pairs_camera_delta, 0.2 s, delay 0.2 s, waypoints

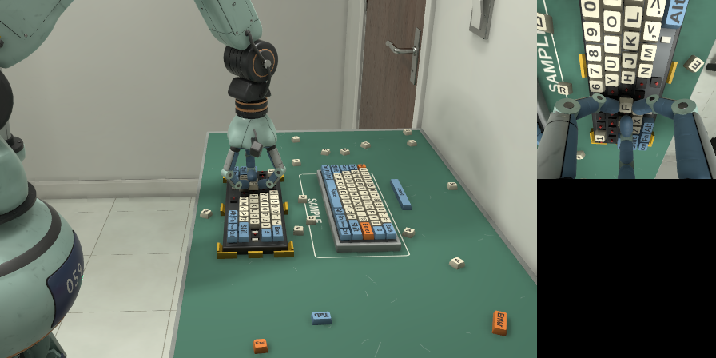R -31 13 1129, 0 90 44, -92 -17 36, 18, tips 0 -19 133, 14 9 132, -13 8 132. Base. Camera 540, 0 -90 -43

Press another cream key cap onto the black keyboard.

position x=+0 y=-1 z=-1 grip=+4 thumb thumb_x=+0 thumb_y=-2 thumb_z=+0 index index_x=+2 index_y=+1 index_z=+0 middle middle_x=-2 middle_y=+1 middle_z=+0 | base forward=+0 left=+0 turn_left=+0.0
